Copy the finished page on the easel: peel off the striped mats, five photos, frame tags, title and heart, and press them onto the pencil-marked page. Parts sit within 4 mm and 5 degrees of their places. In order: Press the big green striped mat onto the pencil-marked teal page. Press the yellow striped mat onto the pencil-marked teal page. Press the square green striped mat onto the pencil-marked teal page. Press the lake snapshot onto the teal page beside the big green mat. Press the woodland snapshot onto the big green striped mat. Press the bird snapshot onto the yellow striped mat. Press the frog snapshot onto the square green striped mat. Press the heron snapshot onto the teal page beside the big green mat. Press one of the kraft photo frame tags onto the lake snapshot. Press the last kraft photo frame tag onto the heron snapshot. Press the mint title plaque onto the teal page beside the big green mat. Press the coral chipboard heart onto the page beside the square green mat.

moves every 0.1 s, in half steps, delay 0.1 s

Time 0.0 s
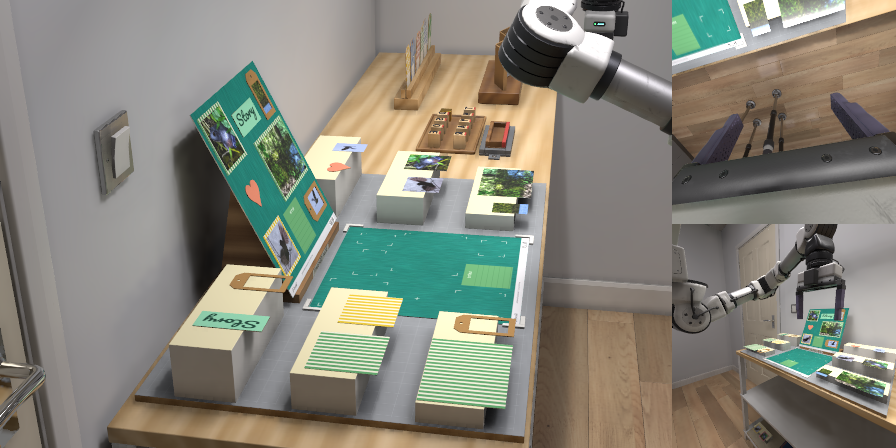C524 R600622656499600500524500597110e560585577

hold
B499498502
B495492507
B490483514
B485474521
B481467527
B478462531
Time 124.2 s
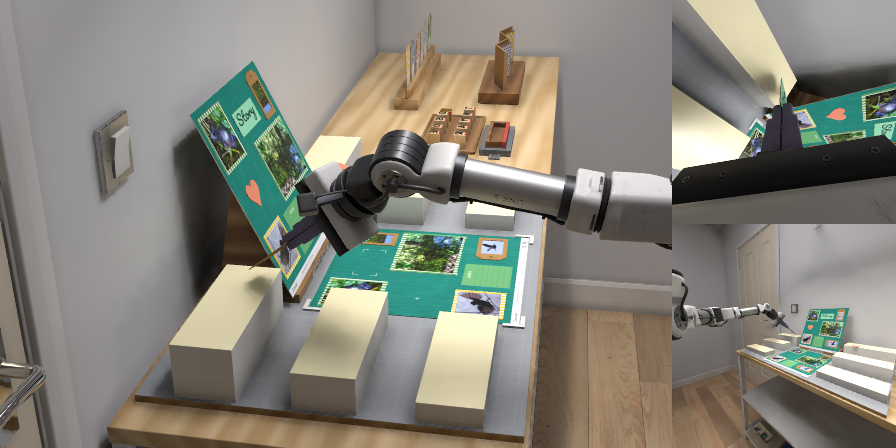C524 R476645563441565548451424542000e599622520

R546510570492536491500
R546510570492538491500
R546508570490538493500
R544510568492536494500
R543512569490536495500
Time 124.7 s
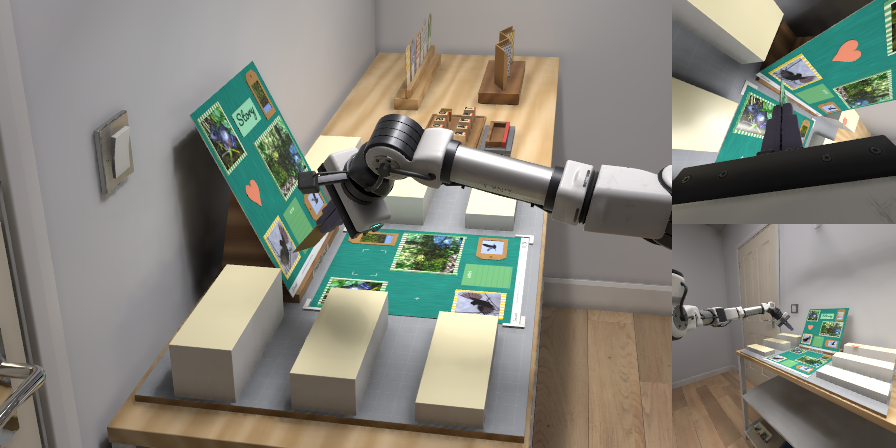C524 R488648580463572558462431562000e596622523

R539514568490536495500
R534518569489538494500
R530522568489536494500
R526528569489536497500
R520530569490536498500
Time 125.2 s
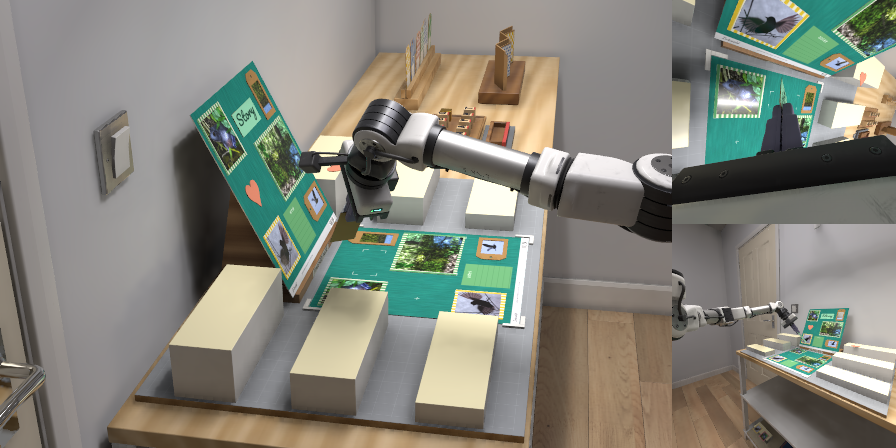C524 R497652598484579559482439577000e589621533

R517532571490536498500
R516534570489536500500
R516534570487536501500
R515532566489536500500
R512526557490530501500
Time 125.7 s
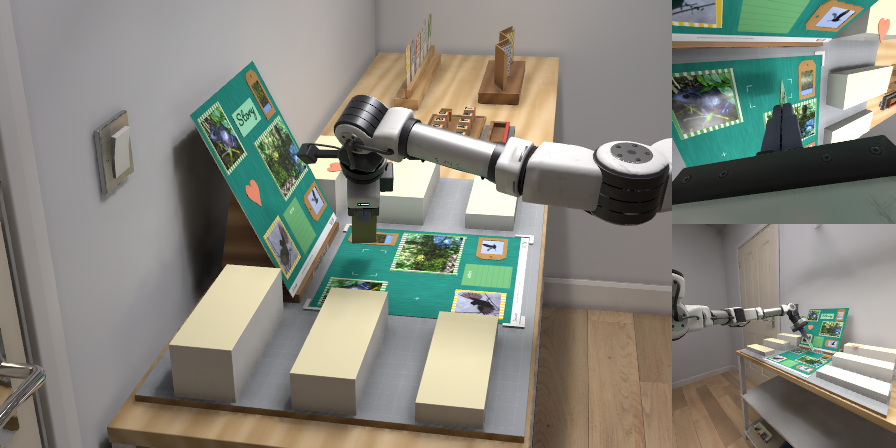C524 R501660615503584553507447584000e581622549

R508520541493522501500
R505512523496512501500
hold
hold
hold
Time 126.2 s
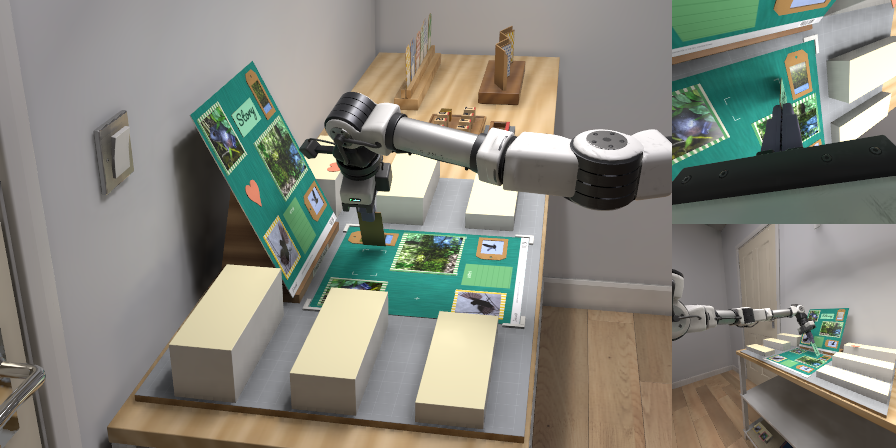C524 R502664623509587549519450585000e579622556

hold
R499506501
R497512503501500499540
R500512503501500499540
R500504503500500500540
R500500500500500500540
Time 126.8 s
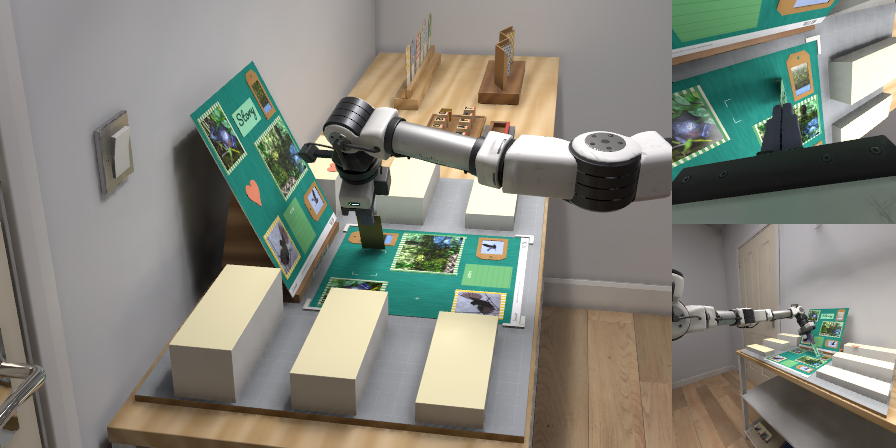C524 R502666623510586549519450584001e579623557

R500500500500500500540
R500500500500500500540
R500500500500500500528
hold
R500500500
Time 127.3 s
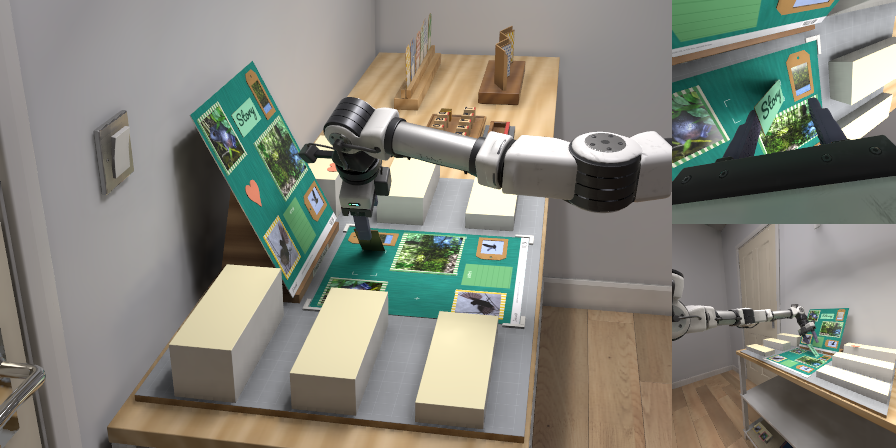C524 R502665623510586549519450584065e579623557

hold
R500500500499500501500
R499510493491500503500
R498522489481500504500
R498530486473500506500
R498534486467500509500
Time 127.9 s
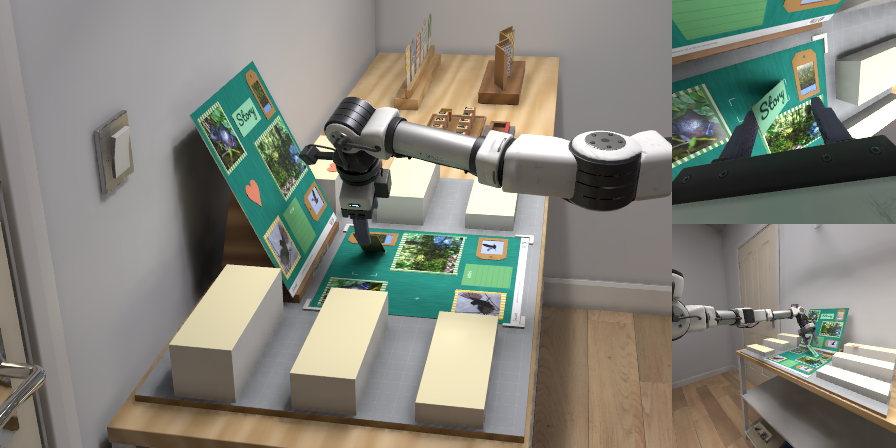C524 R502668621508590542519457588065e578622558

R496534487464500509500
R498532489464500509500
R499530493466500507500
R499526493466500507500
R499520496470498506500
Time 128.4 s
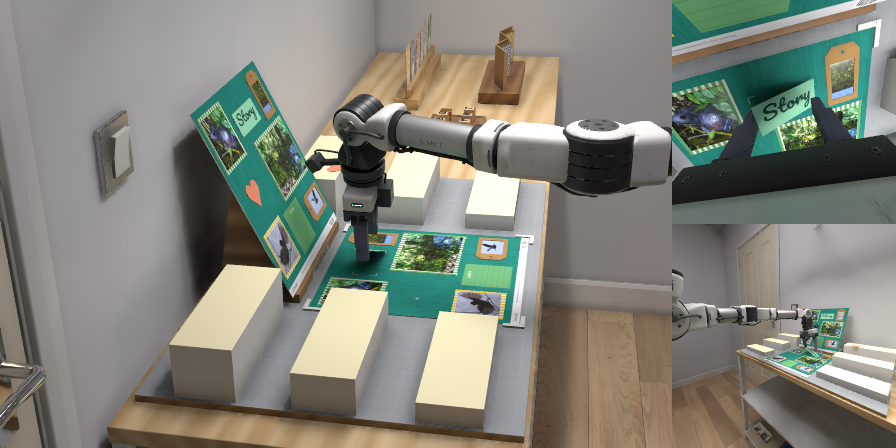C524 R501676619501599514521486597065e577618563

R500514497477498505500
R500508497489500502500
hold
hold
hold
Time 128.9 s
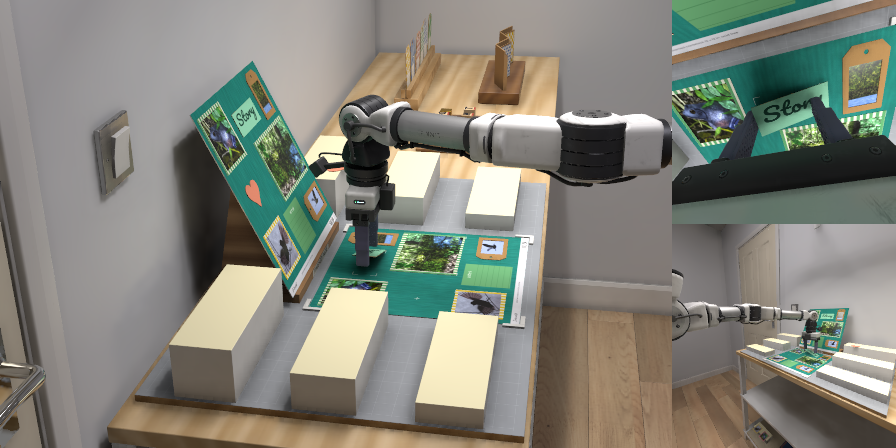C524 R501679618498600501521500598065e577618566

R500504500499500499500
R500508497496500498500
R499512496494500500500
R499514496496500501500
R499512496496500501500
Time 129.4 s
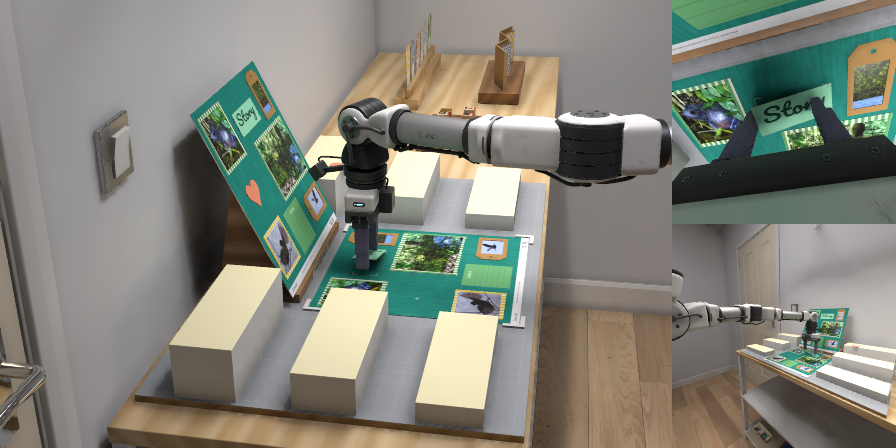C524 R501681617499600498521502598065e577618568

R500510494496500501504
R500508494496500501500
R499506496
R499506496497500500500
R499510499
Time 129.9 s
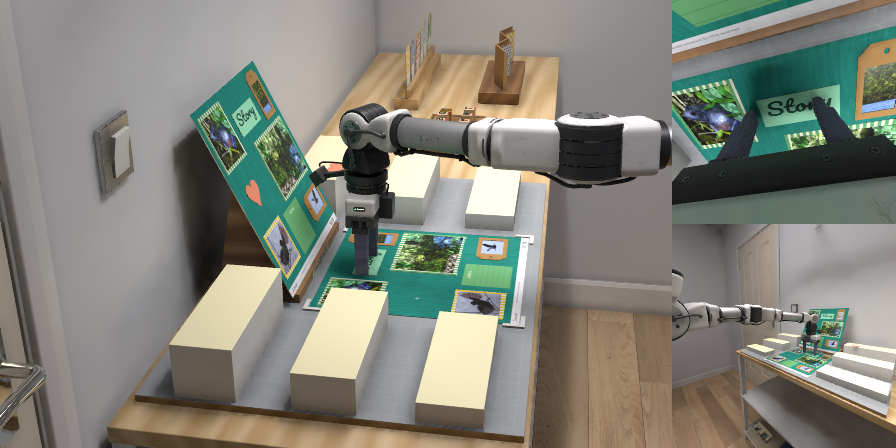C524 R501683616498600495521505598069e577619568

R500510500
hold
hold
R500496500
R501484501500500500500
R501476513504492499500
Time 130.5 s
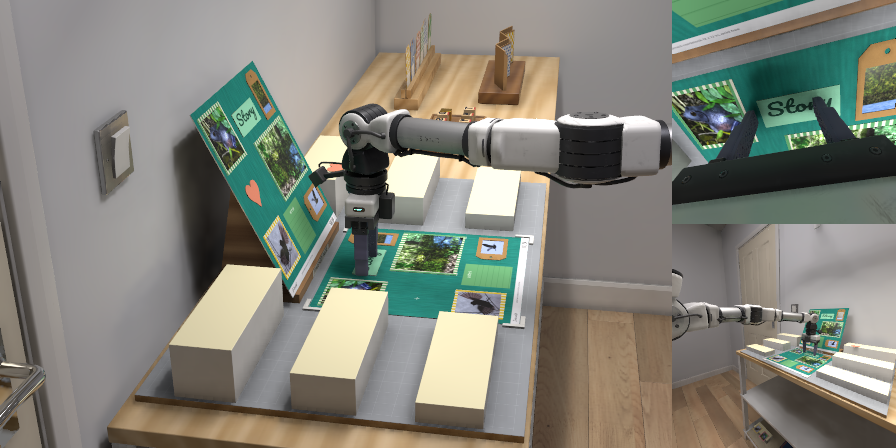C524 R501682616498600495521505598069e577618568

R500476527510482499460
R500480541514472498460
R501480548518468499460
R501478551520466501500
R500476550520466501500
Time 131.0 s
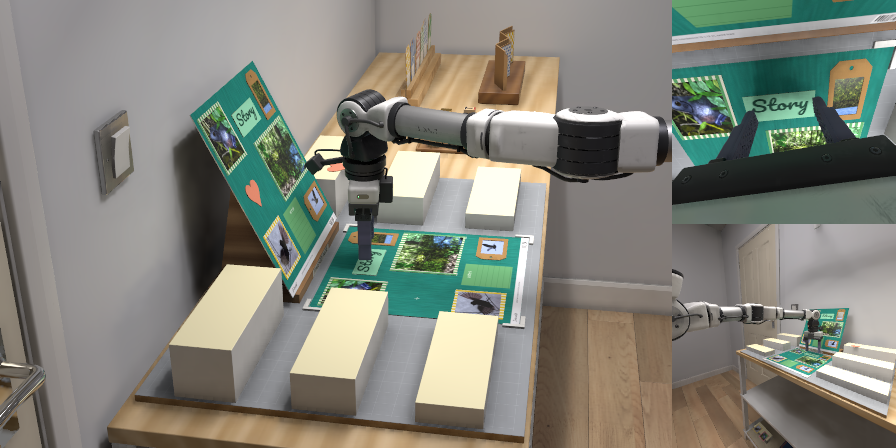C524 R501677625499600506502494600061e576617570

R501474551521466502470
R501476551520466504500
R498474551521466505500
R498474551521466505500
R497474549520468506500
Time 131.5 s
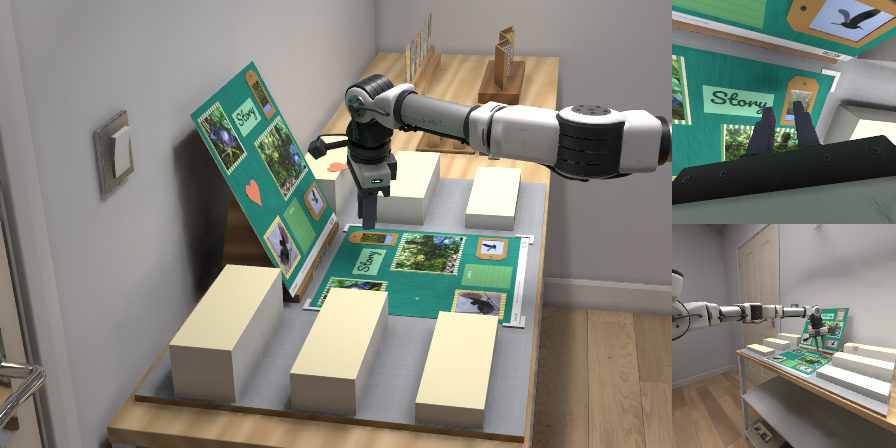C524 R501670638492597522473476593023e577616568

R497476549518468508500
R495476548517466509500
R495474548518466511500
R495474548518466511500
R497474547518466511500
